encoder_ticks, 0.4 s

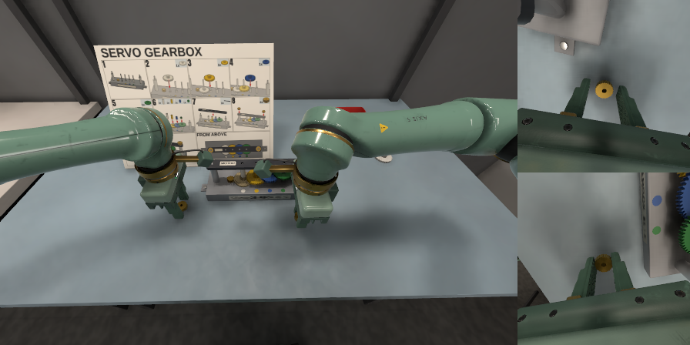R joints 103 39 -91 129 -128 108 152, 407 -128 35, -1 0 -100, 99 -11 -1, 24. L joints 102 37 -93 112 119 -104 11, 485 138 15, -1 0 -100, -99 12 1, 41. Torso joints 186. Base. Head -8 49. Camera 215 -11 415, 65 -9 -75, -14 -99 0
3223,2494,1011,3517,595,3279,3776,24,3214,2473,988,3325,3397,862,2174,41,186,0,0,2048,1957,2605

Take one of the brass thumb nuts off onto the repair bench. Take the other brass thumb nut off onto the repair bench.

3201,2494,996,3516,571,3262,3782,0,3214,2473,988,3325,3397,862,2174,41,186,0,0,2048,1958,2604
